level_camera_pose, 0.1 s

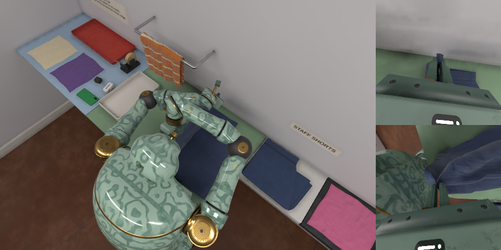R -75 883 439, -13 95 -28, 63 29 72, 7. L 151 971 750, 34 69 64, 74 23 -63, 9. Base. Camera 1129, 0 86 51, 100 1 0
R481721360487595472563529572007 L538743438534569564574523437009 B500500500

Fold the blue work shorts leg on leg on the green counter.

R484725357487595471563530572005 L539745436533568565574525437000
